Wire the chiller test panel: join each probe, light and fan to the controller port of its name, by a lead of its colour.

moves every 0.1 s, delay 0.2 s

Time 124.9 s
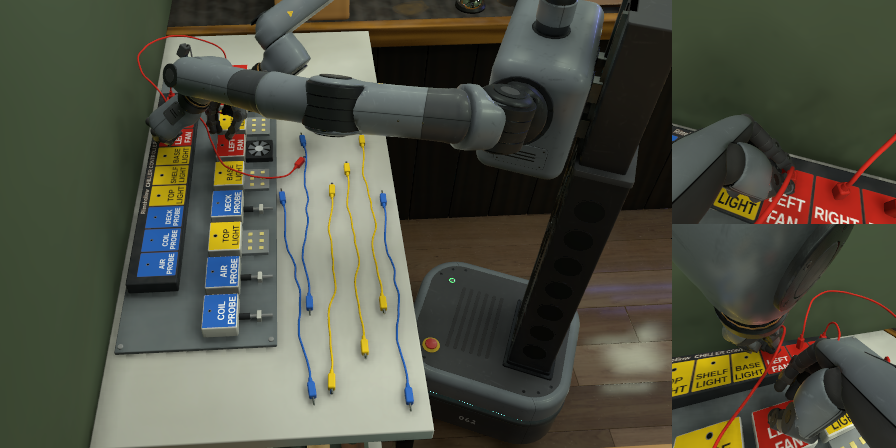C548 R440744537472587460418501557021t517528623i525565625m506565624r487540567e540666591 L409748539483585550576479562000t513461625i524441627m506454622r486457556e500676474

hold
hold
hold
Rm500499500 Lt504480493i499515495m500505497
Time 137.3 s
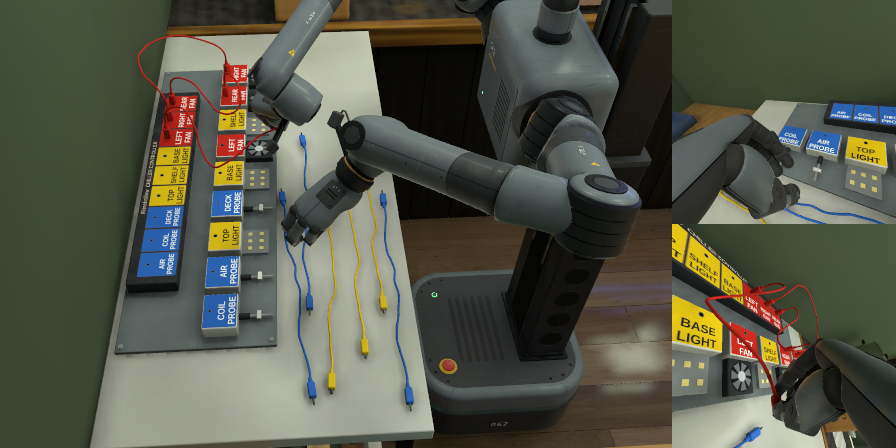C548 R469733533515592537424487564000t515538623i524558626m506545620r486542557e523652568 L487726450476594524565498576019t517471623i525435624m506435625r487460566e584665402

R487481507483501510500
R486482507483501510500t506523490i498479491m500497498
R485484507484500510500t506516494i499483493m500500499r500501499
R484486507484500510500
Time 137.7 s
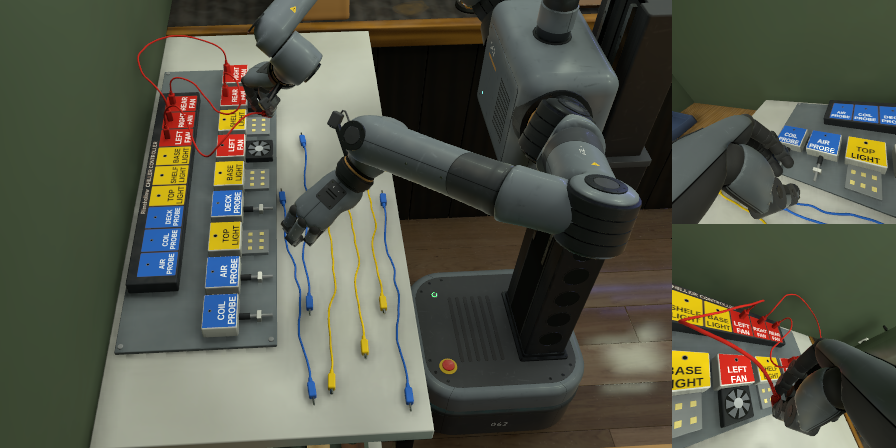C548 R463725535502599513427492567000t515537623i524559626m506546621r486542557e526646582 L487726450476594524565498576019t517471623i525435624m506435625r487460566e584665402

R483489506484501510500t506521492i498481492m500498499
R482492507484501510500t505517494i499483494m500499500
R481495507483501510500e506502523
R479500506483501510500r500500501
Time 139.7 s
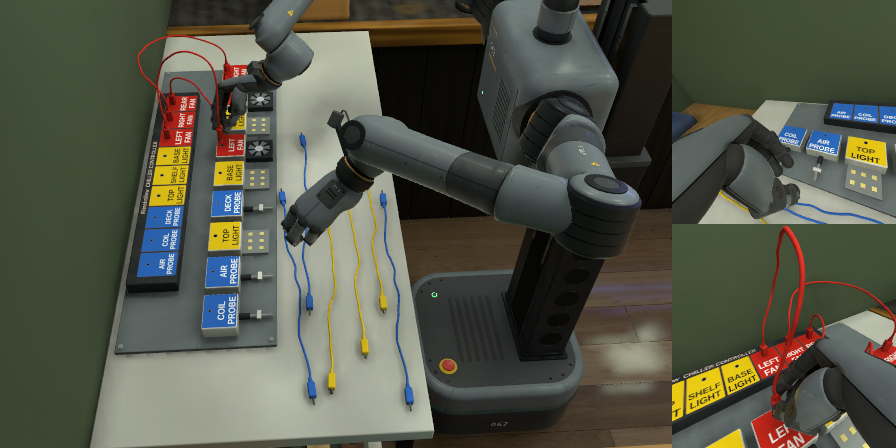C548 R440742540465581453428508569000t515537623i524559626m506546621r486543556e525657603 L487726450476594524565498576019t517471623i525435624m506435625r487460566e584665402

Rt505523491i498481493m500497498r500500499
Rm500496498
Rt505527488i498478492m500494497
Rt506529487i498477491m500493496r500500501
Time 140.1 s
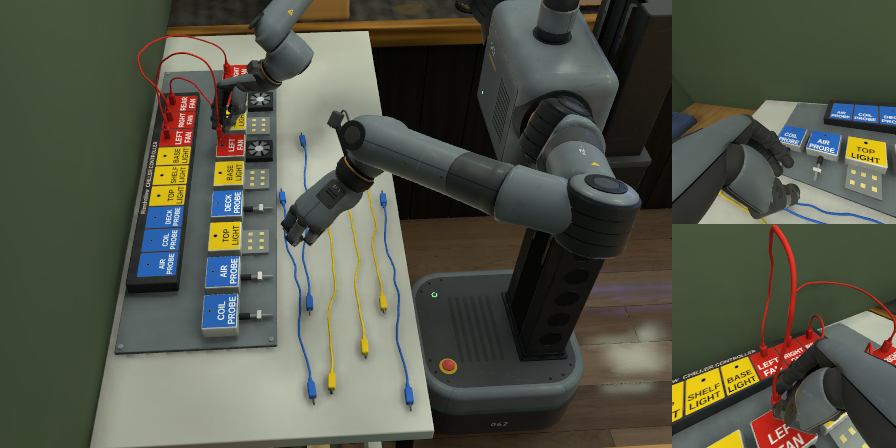C548 R440742540465581453428508569000t515538623i525559627m506546621r486543556e525656603 L487725450476594524565498576019t517471623i525435624m506435625r487460566e584665402

hold
hold
R500503499499500500500t506530486
R500506499498500500500t506531486i498476490m500492496
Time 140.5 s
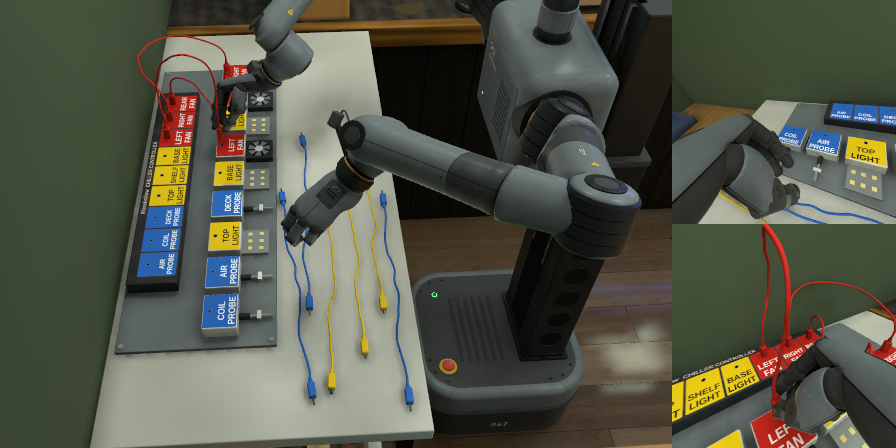C548 R440742540465581453428508569000t515538623i525559627m506545621r486543556e525656603 L487726450476594524565498576019t517471623i525435624m506435625r487460566e584665402

R501507499
R501506500
R500505500
R500504500
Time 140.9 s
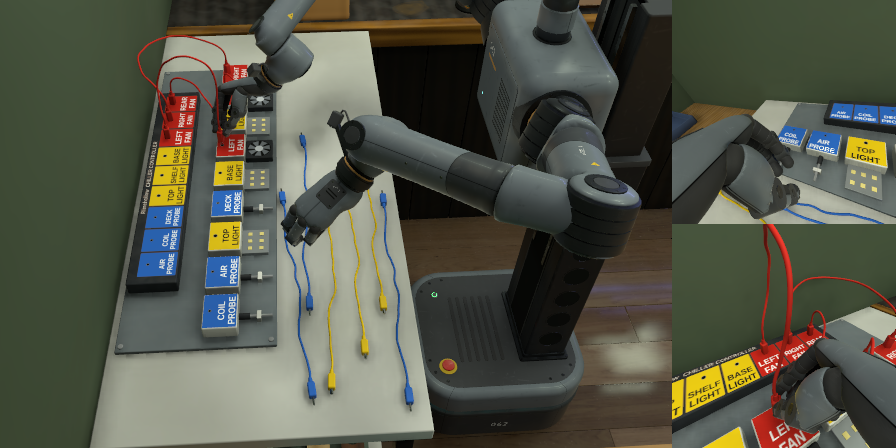C548 R440744540465580452428510568000t515538623i525559627m506545621r486543557e524658603 L487726450476594524565498576019t517471623i525435624m506435625r487460566e584665402

R500505500
R500507500t507535482i498473489m500490494
Rt508539478i498471487m500488492
Rt509542475i497468486m500487491
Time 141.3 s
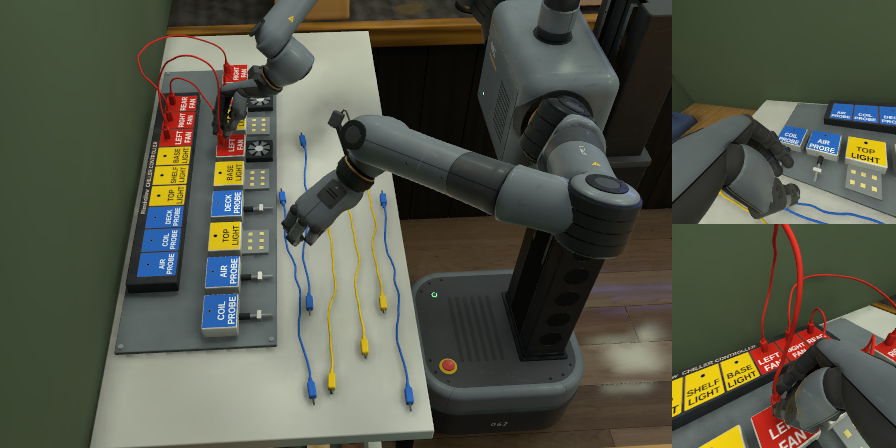C548 R440745540464580452428509569000t515538623i525559627m506545621r486543557e524658603 L487725450475594524565498576019t517471623i525435624m506435625r487460566e584665402

Rm500487491
Ri497468485
Rt509542475m500487491
Rt510546471i497465483m500485489
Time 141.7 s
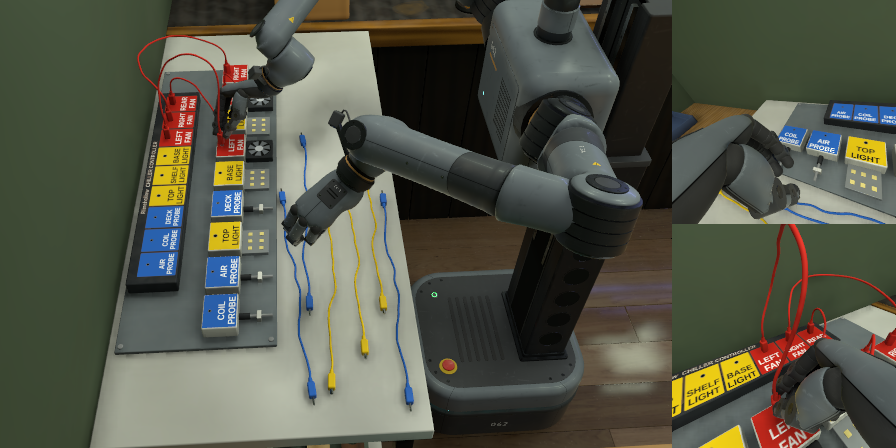C548 R440745540464580452428509568000t515539623i524559627m506544621r486543557e524658603 L487725450475594524565498576019t517471623i525435624m506435625r487460566e583665402

R500507500500497499500t511548468i497464482m500483488
R500509501500493500500t511549467
R500510502501488500500i497463481
R499511502501485499500m500483487
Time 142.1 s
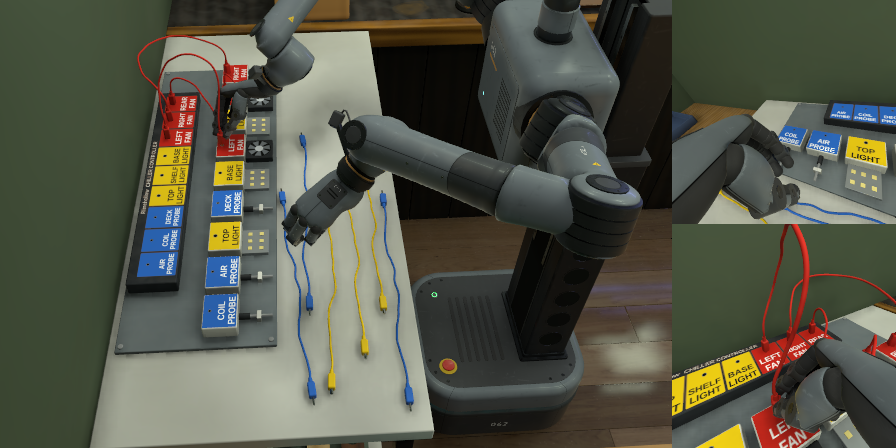C548 R440745540466580450425509565000t515539623i524559627m506543621r486543557e524659604 L487725450475594524565498576019t517471623i525435624m506435625r487460566e583665402

R498512502501484498500t511549466
R499512501500486498500
R500512500500498499500
R502512499501511499500
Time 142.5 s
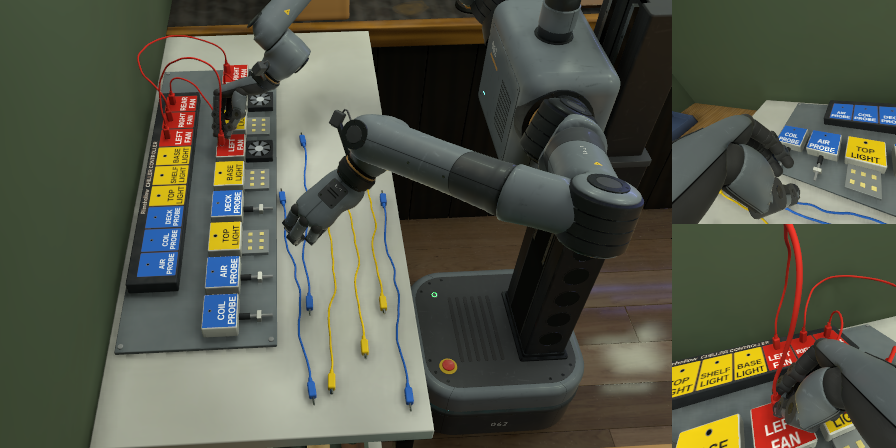C548 R440746540478580444413509548000t515539623i524559627m506543621r486543557e526661609 L488725450475594524565498576019t517471623i525435624m506435625r487460566e583665402

R503512497501517498500e492499482
R503512496501519498500e491499479
R503513496501520498500e490501477
R502512497501521499500
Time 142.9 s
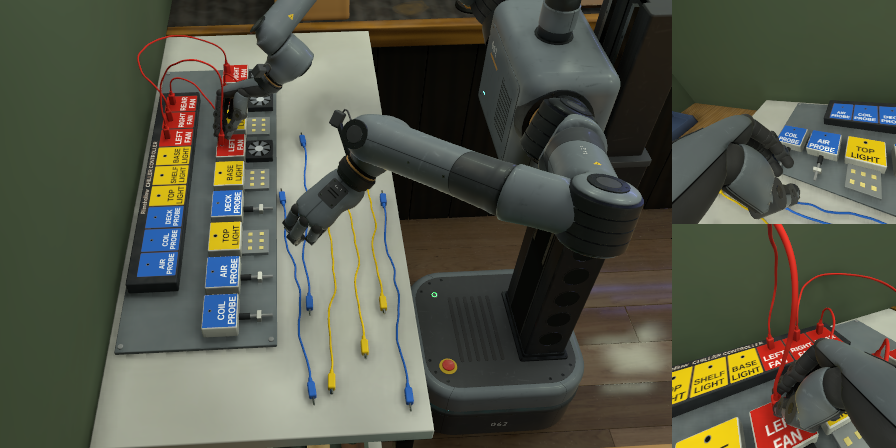C548 R441747540466580450424509565000t515539623i524559627m506544621r486543557e524659604 L488725450475594524565498576019t517471623i525435624m506435625r487460566e583665402

R503510497501520499500
R503510497501518498500
R501511498501505498500
R500511500500491498500
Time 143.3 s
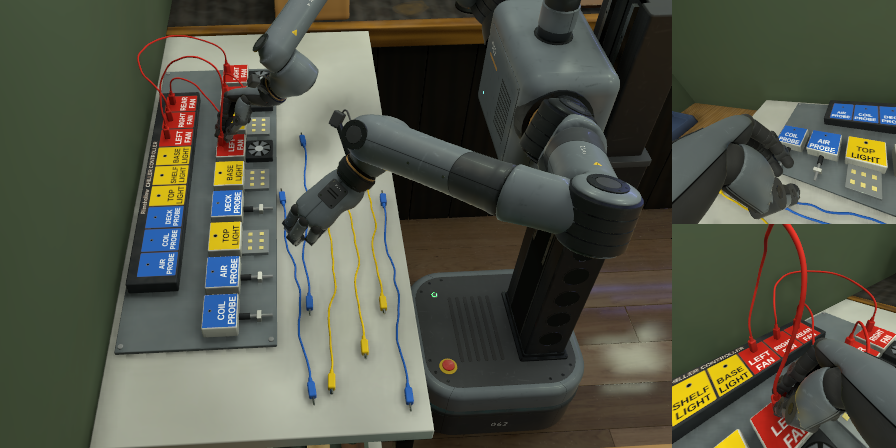C548 R441747539453579461445509583000t515540623i525559627m506544621r486543557e521660596 L488725450475594524565498576019t517471623i525435624m506435625r487460566e584665402

R499511502500483498500
R499511502501481499500
R498511502501480499500
R498512502501480498500
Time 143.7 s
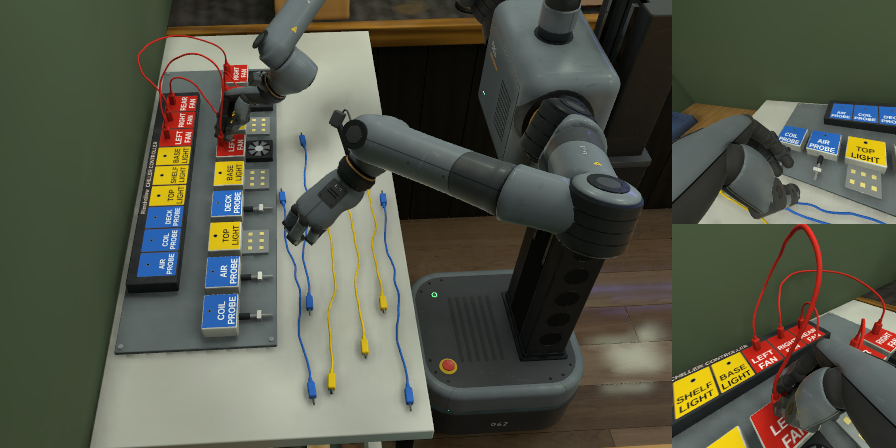C548 R441747539461580453431508572000t515540623i525559627m506543621r486543557e523660601 L488725450475594524565498576019t517471623i525435624m506435625r487460566e584665402

R498512502500481498500
R498512502500482498500e502505509
R500512501501494499500
R502512499501509499500
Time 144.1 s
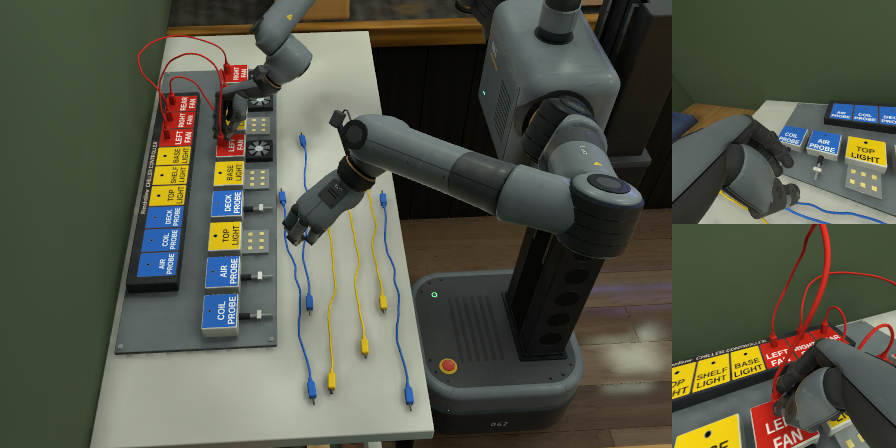C548 R440747540476580445414509551000t515540623i525559627m506543621r486543557e525661608 L488725450475594524565498576019t517471623i525435624m506435625r487460566e584665402

R503512498501517498500
R503512498501518498500
R503512499501512499500
hold
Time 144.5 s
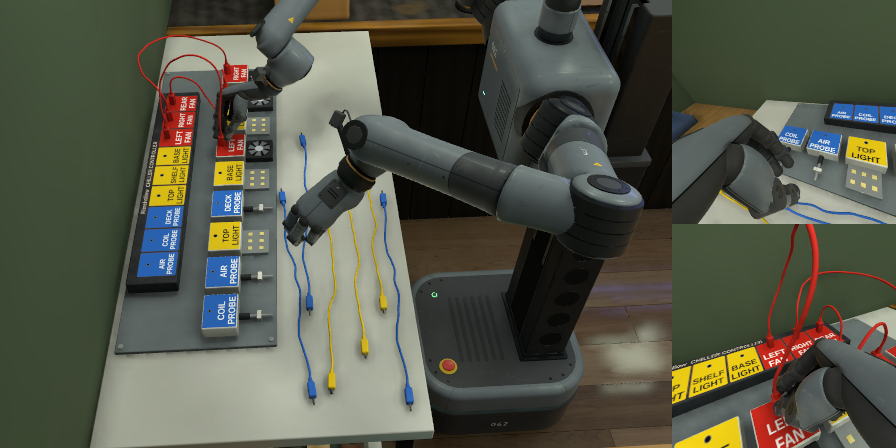C548 R441747539466580450425509565000t515540623i525560627m506543621r486543557e524660604 L488725450475594524565498576019t517471623i525435624m506435625r487460566e584665402

hold
hold
R501508501
R500504500
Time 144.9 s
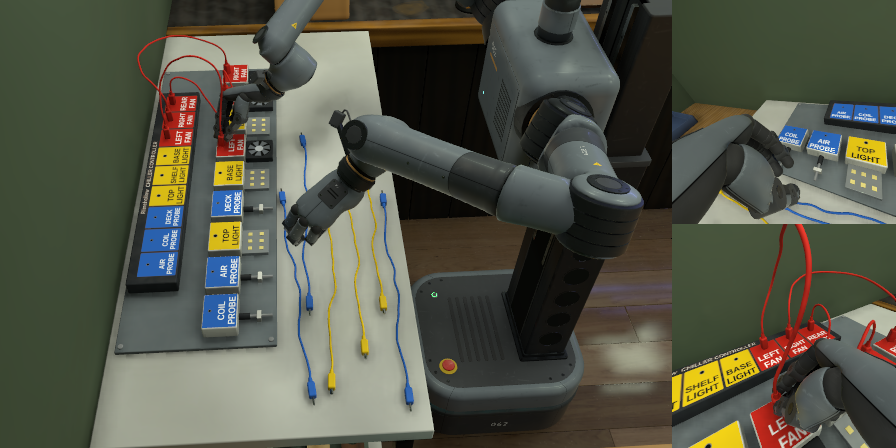C548 R441747539463579451427508568000t515540623i525560627m506543621r486543557e523660603 L488725450475594524565498576019t517471623i525435624m506435625r487460566e584665402

R500501499
R500499500
R500497500500500499500
R500496500t510546470i497463482m500484489
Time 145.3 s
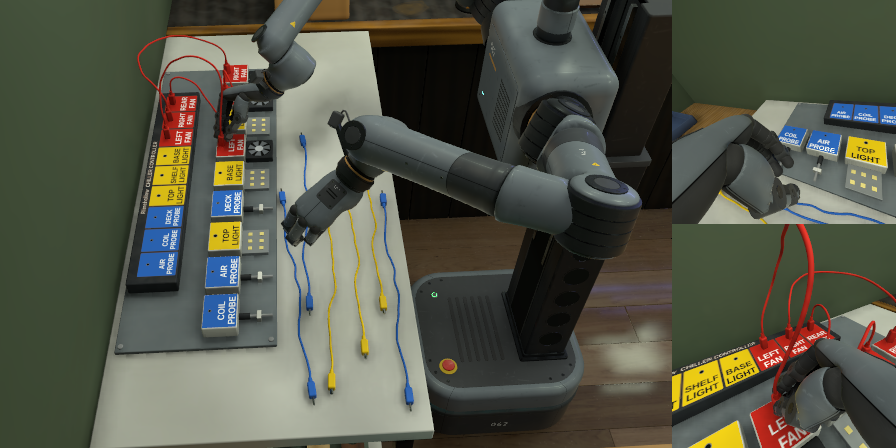C548 R441747539464580452428509568000t515540623i525560627m506543621r486543557e524659603 L487725450476594524565498576019t517471623i525435624m506435625r487460566e584665402

Rt508541476i497466485m500487491r500500499
Rt509543474i497465484m500486490
Rt510547469i497462482m500484488
Rt511549466i497461480m500483487
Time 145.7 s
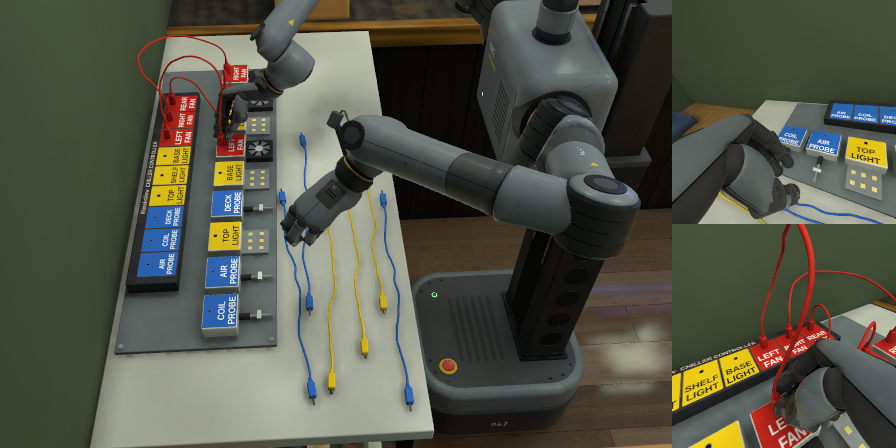C548 R441747539465581452428509568000t515540623i525559627m506543621r486543556e524659603 L487725450476594524565498576019t517471623i525435624m506435625r487460566e584665402

hold
Ri497462481r500500501e500503504
R501497500e500508508
Rt511548467i497465483e500511511
R501498500t509541476i497470487m500489492r500499502e499511509
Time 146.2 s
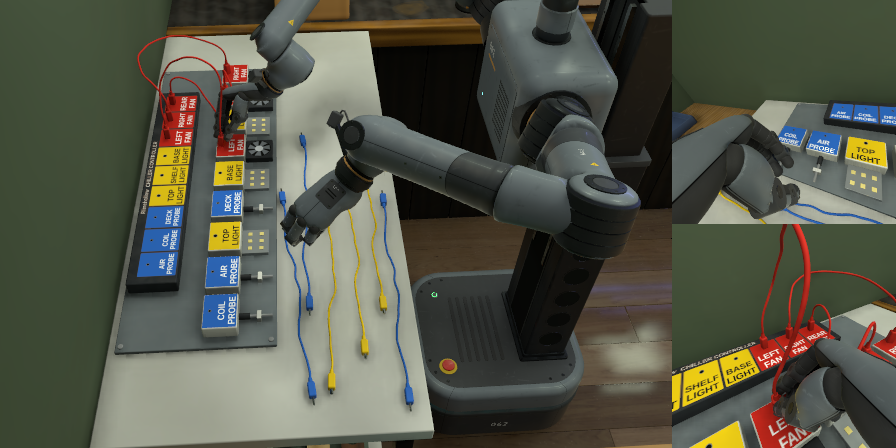C548 R441747539465581452428510568000t515540623i525559627m506543621r486543556e524661604 L487726450476594524565498576019t517471623i525435624m506435625r487460566e584665402

R501500501t504517492i499487495m500505499r500499505e499508506
Rt502494500i500502497m500519503r500497507e500505504
Rt502489501i501505498m500520504r500498507
R500500500t502487501i501505497r500499505
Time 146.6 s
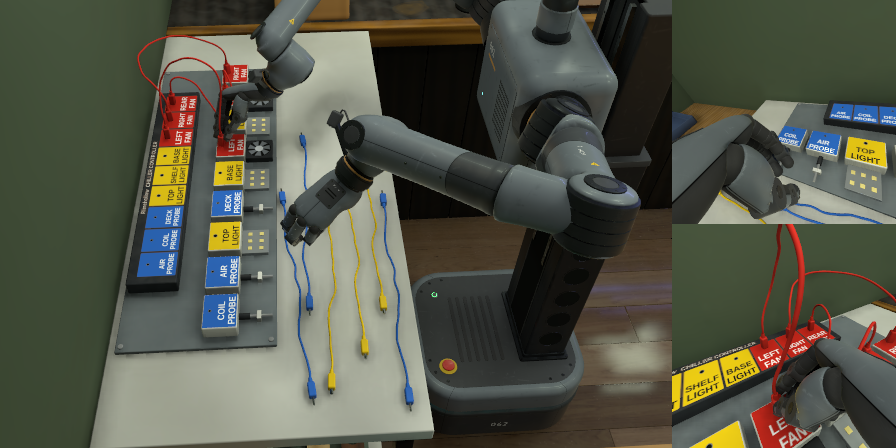C548 R441747539465580452428509568000t515540623i525561627m506546621r487542560e523665607 L487725450476594524565498576019t517471623i525435624m506435625r487460566e584665402

R501501500t501491501i500504498r500500503
R502498503t500497500i500501499 L500499496497501499500
R504492507t500501500i500499500 L500499490494502497500
R506485510502500499500i500498501 L500499485490503496500
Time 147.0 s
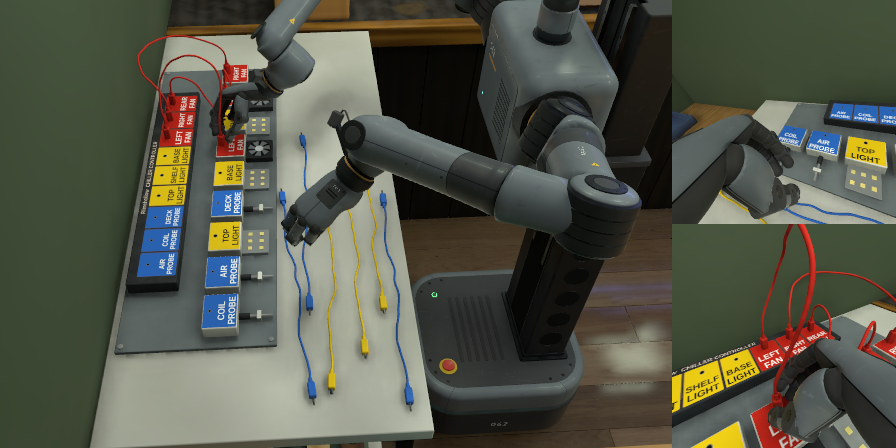C548 R441747539465580452428509568021t517528624i525566624m506564625r487541566e524664608 L487725450476594523565498576019t517471623i525435624m506435625r487460566e584665402

R507479511504499499500 L500499481487504495500
R506473510506498499500 L500499479485505494500
R506469509507497498500 L500501476484506494500
R505465507509496498500 L500503475484506494500
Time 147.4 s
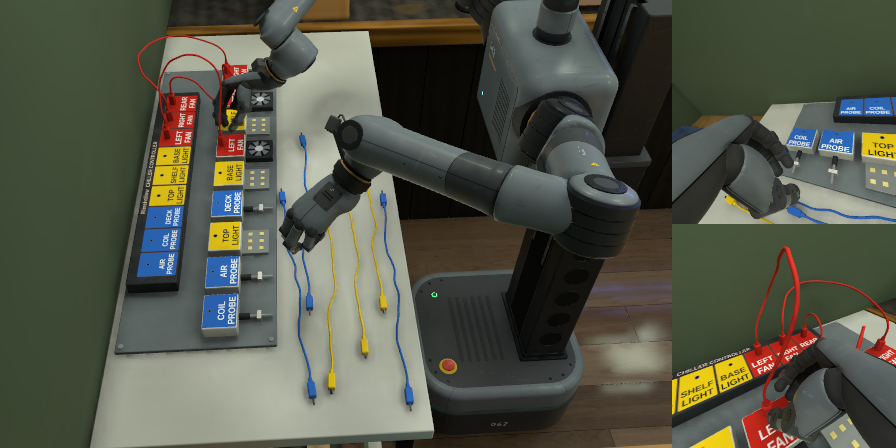C548 R443739544466582455427507568019t517529624i525565625m506564625r487540567e528660612 L487725442483598509569505572019t517471623i525435624m506435625r487460566e583665403

R505463505511495498500 L500504475484505493500
R506463503513495497500 L500505476484505493500
R506464502514495497500e508482493 L500506476483505493500e495496501
R506467499515494497500 L500508476483506493500e495497502
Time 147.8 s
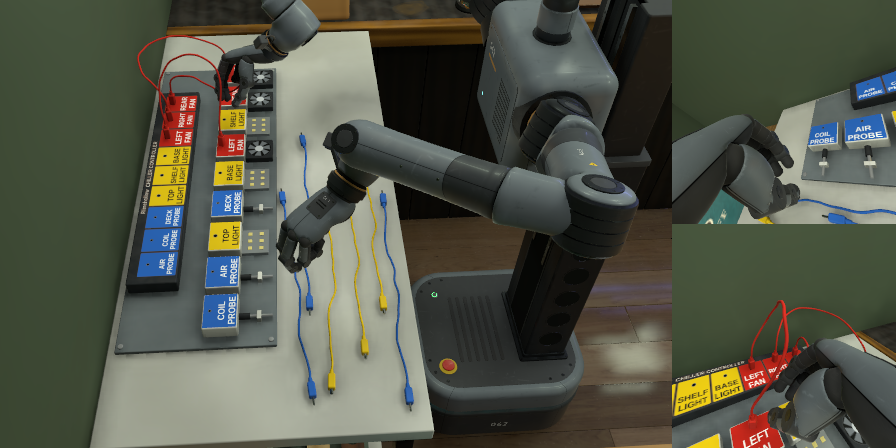C548 R446724547471589466423499564019t517529624i525564625m506564625r487541567e533654614 L488726431494599487576513564019t517471623i525435624m506435625r487460566e582665403

R507469496516494496500 L499508476484506494500e496499501
R509475492517494496500 L500510477485505494500
R510479487517494497500 L500511478486505495500
R511486483517494496500 L501512480487504495500
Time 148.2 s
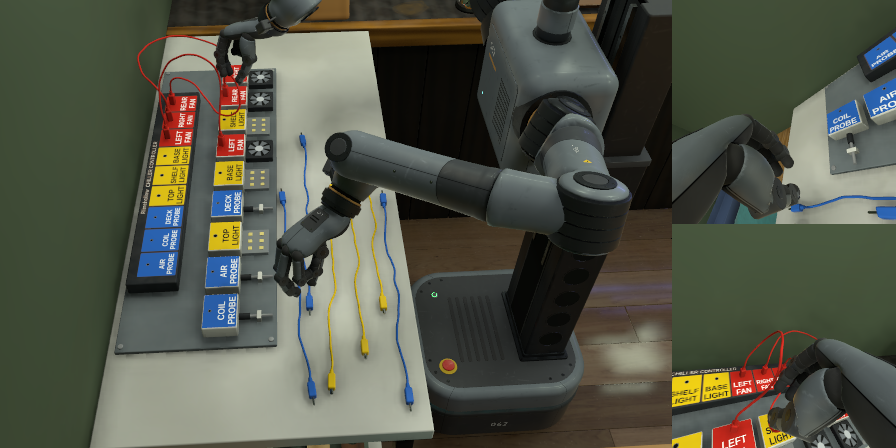C548 R449710547477596485418490556019t517529624i525564625m506564625r487541567e534647608 L488730420502593464583519553019t517471623i525435624m506435625r487460566e580664403

R512492480517494496500 L501511481487504495500
R513499477517494497500 L500511483488504495500
R513504475517494497500 L500512484489504495500
R514509472517493496500 L500511486490504496500
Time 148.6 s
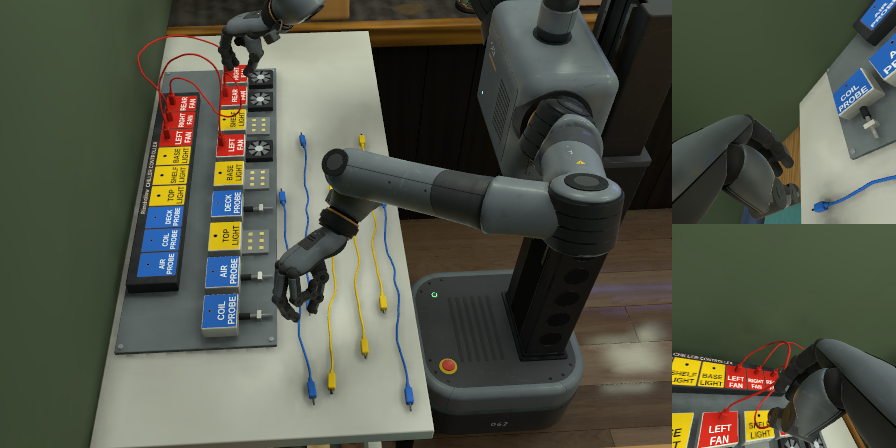C548 R454705540483598508413481545019t517529624i525564625m506564625r487541567e532642597 L489734410506584447588521543019t517471623i525435624m506435625r487460566e578665403

R515514471517493496500 L500511487491503497500
R516519470517494497500 L501511488492503497500
R515522470517494497500 L501511489493503497500
R515526470517494496500 L500511490493503497500
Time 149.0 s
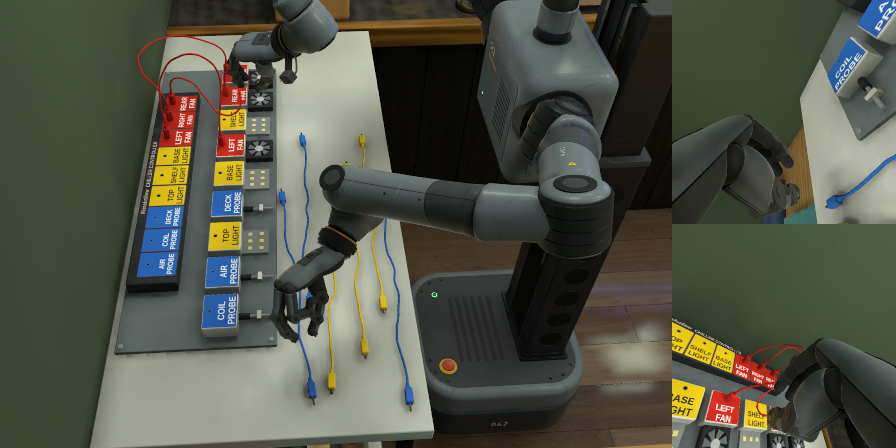C548 R460710529486594531408476531019t517529624i525564625m506564625r487541567e529642580 L489739404508575435591521536019t517471623i525435624m506435625r487460566e576666403

R515530470517494496500 L500510491493502497500
R515534471517494497500 L500510493494502497500
R514537472517493497500 L500511494495502498500
R514541473517493496500 L500511494495502499500
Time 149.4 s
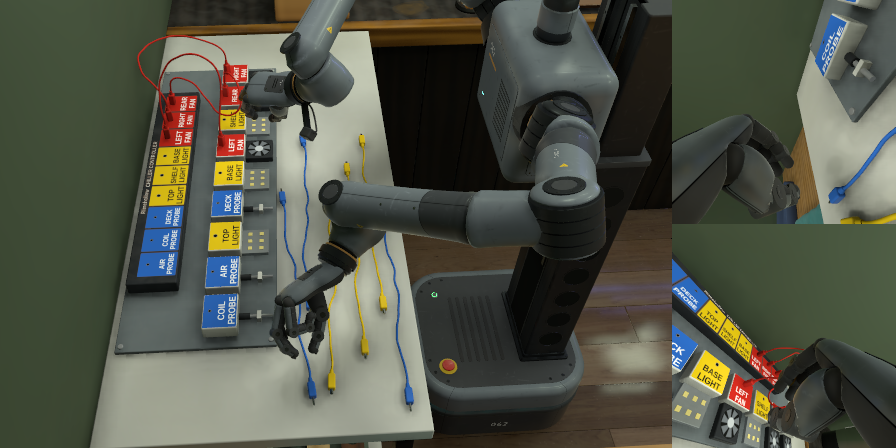C548 R467721517487584553404475516019t517529624i525564625m506564625r487541567e527649560 L489743399509568427593520530019t517471623i525435624m506435625r487460566e574667404

R513544475516494496500 L501511495496501498500
R510543479514494497500 L501510496497501498500
R507540485512495498500e498540476 L500509497497501499500e491499503
R505531491509496499500e494537489 L500508499498501499500
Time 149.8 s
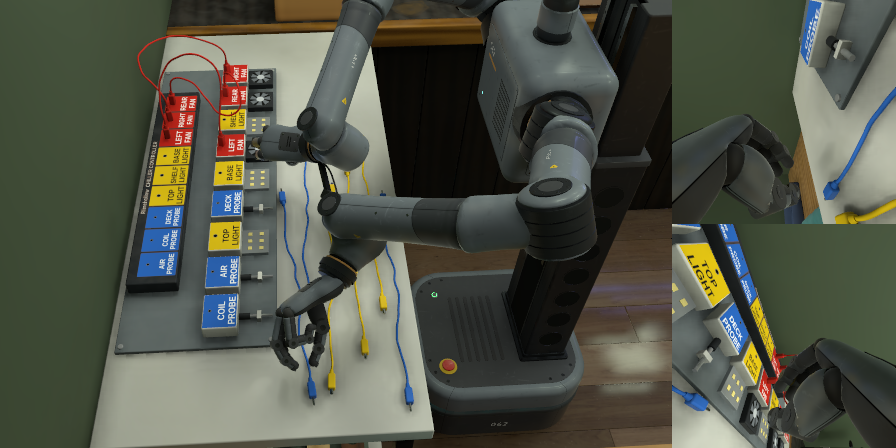C548 R473739506486569571402479501019t517529624i525564625m506564625r487541567e527663542 L489747396509563423595519526019t517471623i525435624m506435625r487460566e571668404

R502523497505498499500e494528497 L500505501
R500513500502499499500e496516499 L500502501499500500500
R501504500501499500500
hold
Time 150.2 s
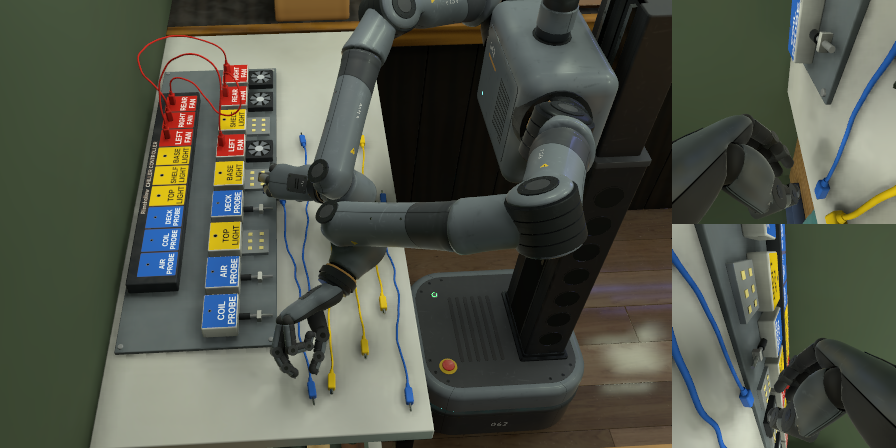C548 R474751503484561578402481495019t517529624i525564625m506564625r487541567e525676539 L489750396509561421595518525019t517471623i525435624m506435625r487460566e569668405

L501500500
hold
R500501501500497500500 L501501500
R500501502500493500500 L501502499
